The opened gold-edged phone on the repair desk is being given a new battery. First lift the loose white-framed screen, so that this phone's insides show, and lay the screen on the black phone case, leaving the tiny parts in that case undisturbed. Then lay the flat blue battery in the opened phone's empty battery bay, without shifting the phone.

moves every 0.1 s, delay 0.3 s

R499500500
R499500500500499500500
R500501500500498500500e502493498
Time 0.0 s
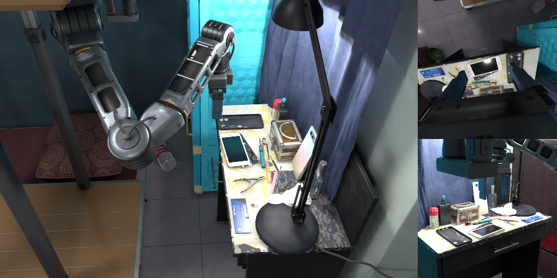C543 R507677473500600500493500600094e455655408

R501503500500496500500e502489496
R502504500500493500500e502488496
R503506500500491500500e501488495
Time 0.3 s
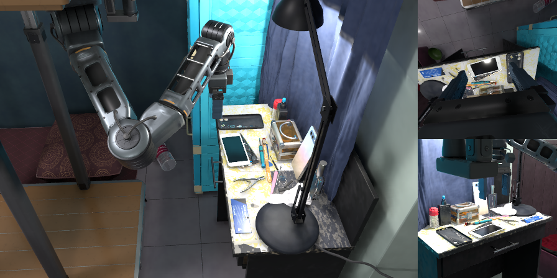C543 R507677473500600500492500600094e455654408

R503507498500489500500e501481494
R504508498500486500500e501479493
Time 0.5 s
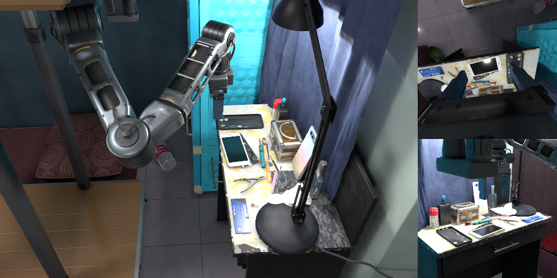C543 R508678473500600500489500599094e455651406

R505509498500485499500e502477494
R506510499500484499500e504477496
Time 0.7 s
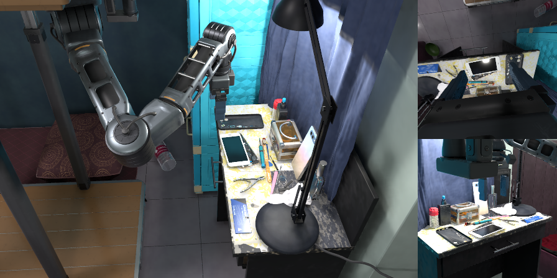C543 R509679472500600500482500598094e455647405

R506510498500483500500e505478497
R506510499500482500500e506486500
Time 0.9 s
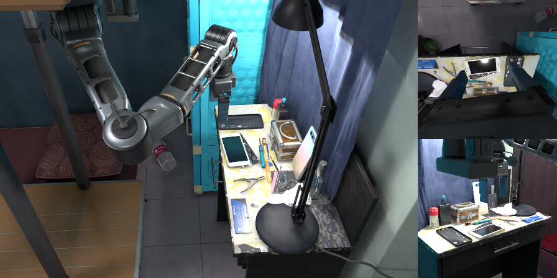C543 R510681472500600500471500596094e454642403

R506510499500481500500e505496501
R506511499500481500500e506500503
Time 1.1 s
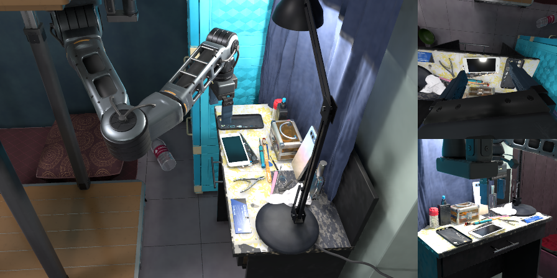C543 R511683472500600499461501592094e455637402

R506511498500482500500
R506510498500483499500
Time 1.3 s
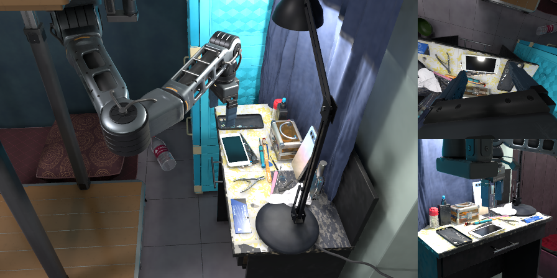C543 R513685471500600499449500586094e455635402

R506510498501483499500
R505509499500484500500
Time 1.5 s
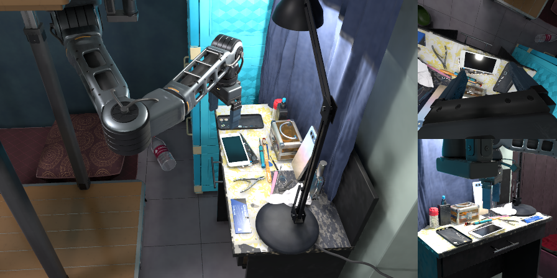C543 R514688471500600499437500578094e456635402

R505508499500486500500
R504508499500488500500
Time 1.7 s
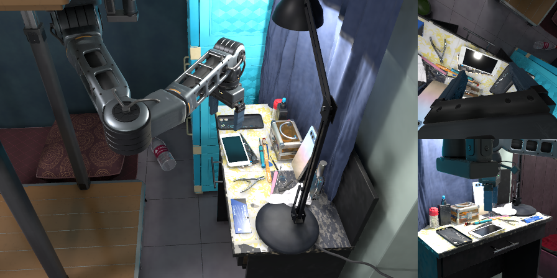C543 R516690470500600500428500569094e456636402

R503507499500490500500
R502505500500493500500
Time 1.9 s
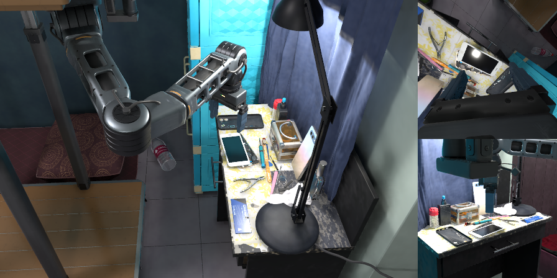C543 R517691470500600500421500561094e456636403

R501503500500495499500
hold
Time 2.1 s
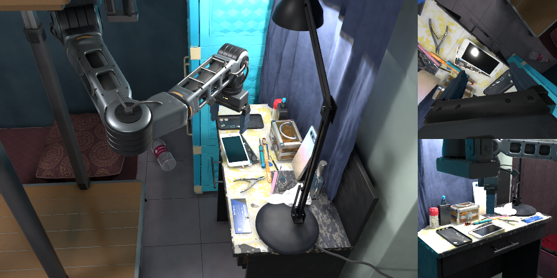C543 R518693470500600500416500554094e456637403

R499500500500499500500
hold
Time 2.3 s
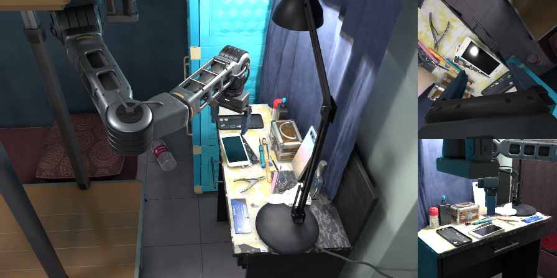C543 R519694470500600500413500550094e457637403

hold
hold
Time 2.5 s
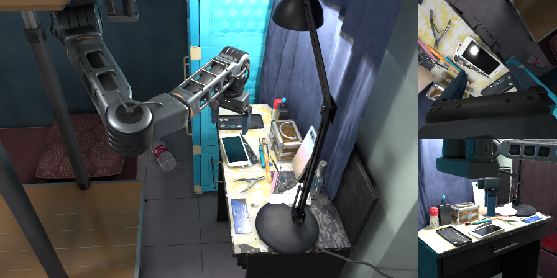C543 R519694469500600500413500548094e456637403

hold
hold
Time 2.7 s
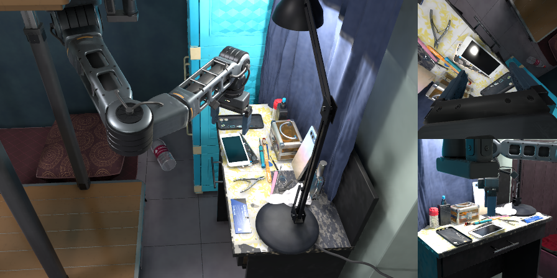C543 R519694469500600500412500548094e457637403

R498500500
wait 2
R499501501
R499502501500499500500
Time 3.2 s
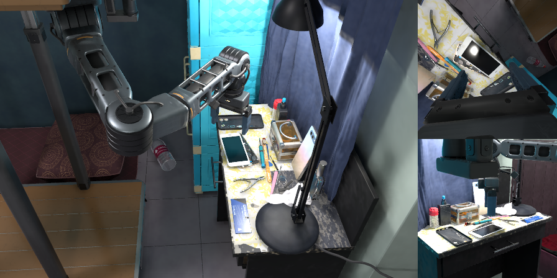C543 R519694469500600500412500548094e456637403

R500503501500496500500
R501504500500493500500
R501506500500491500500
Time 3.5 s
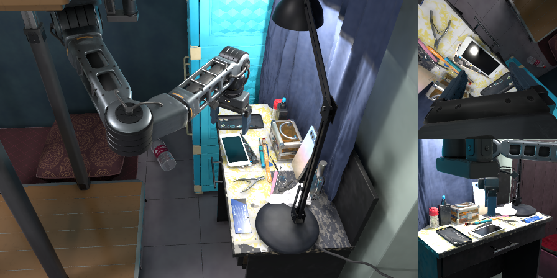C543 R519694469500600500412500548094e456637403

R502509499500488500500
R502510499500486499500e505500503
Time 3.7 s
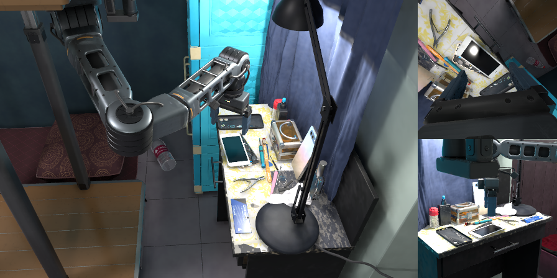C543 R519695470500600500411500545094e457637403

R503511499500485499500
R503511499500484500500
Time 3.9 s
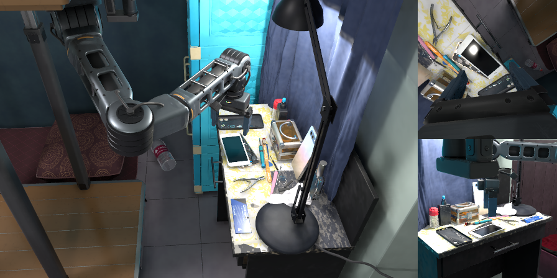C543 R519696469500600500408500539094e457638403

R503512499500483500500
R502512499500483500500
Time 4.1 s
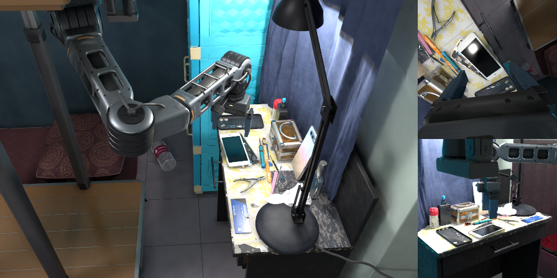C543 R520698469500600500404500528094e457637403

R502512500500484500500
R503511500500485500500
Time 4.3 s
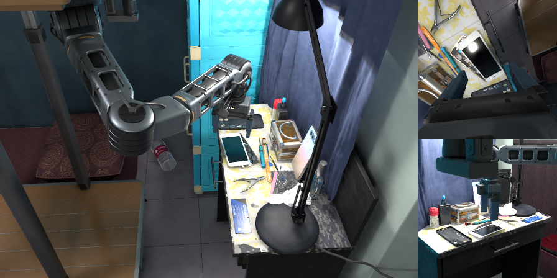C543 R521701469500600500401500517094e457638403

R503509499500487499500
R502508499500489499500
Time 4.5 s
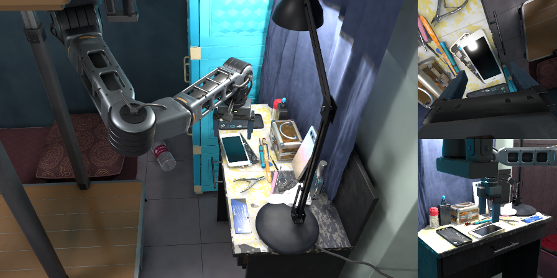C543 R521704468500600500400500504094e458638404

R501505499500492500500
R500503500500495500500
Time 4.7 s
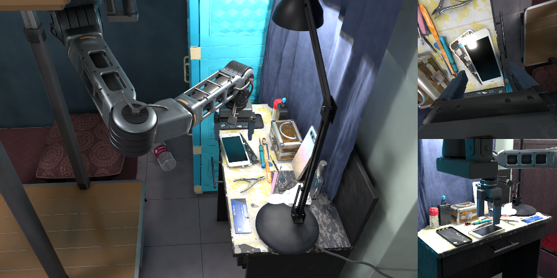C543 R522706468500600500400500494094e458639404

hold
R499501501500499500500
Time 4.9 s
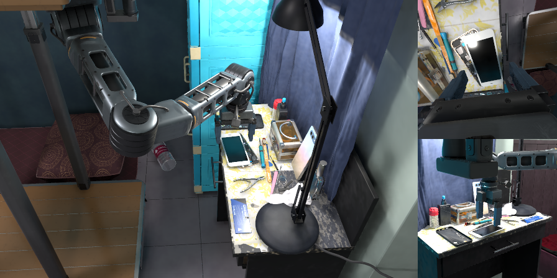C543 R523707468500600500401500486094e458639404

hold
hold
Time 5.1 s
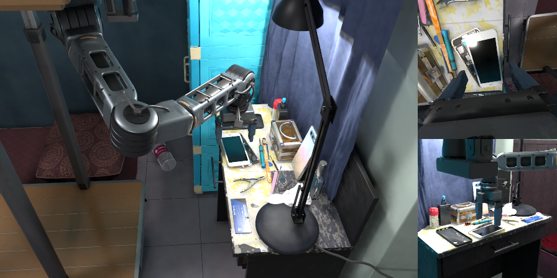C543 R523708468500600500401500484094e458639404

R499501500500500499484
R499503500
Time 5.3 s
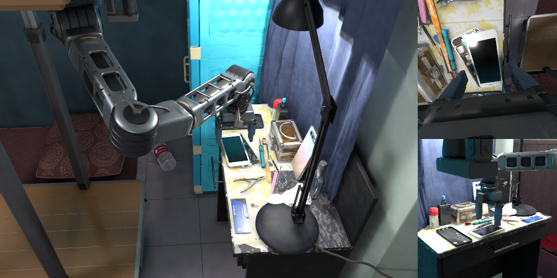C543 R523708468500600500401500483094e458639404

R499506500
R499508500
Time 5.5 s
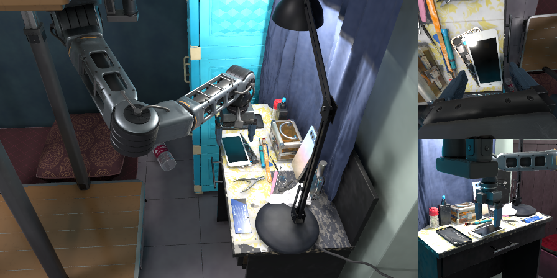C543 R523708468500600500401500483094e458639404

R499509500
R499509500
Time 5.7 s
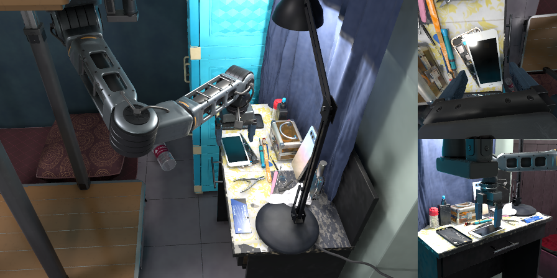C543 R523709468501600500401501483091e458640404

R499509500
R500508500
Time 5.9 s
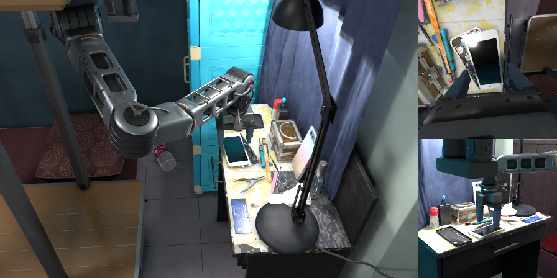C543 R523710468501600500401501483078e458641405

R500506500
R499505500e506501504
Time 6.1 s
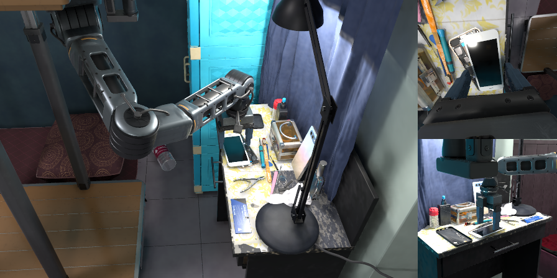C543 R523712468501600500401501483078e458642405

hold
hold
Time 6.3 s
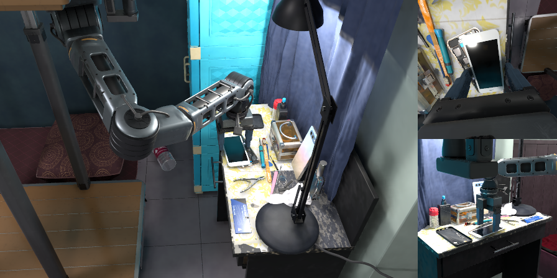C543 R523714468501600500401501483078e458643405

R499500500500500500500
hold
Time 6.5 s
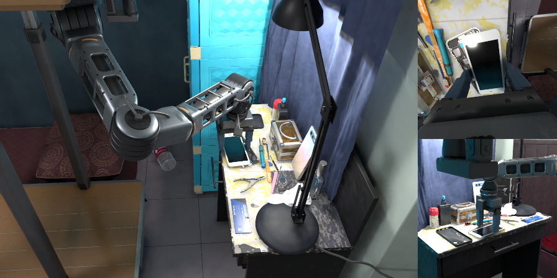C543 R523715468501600500401501483078e458642405

hold
R500501501
R500502501
R499503501
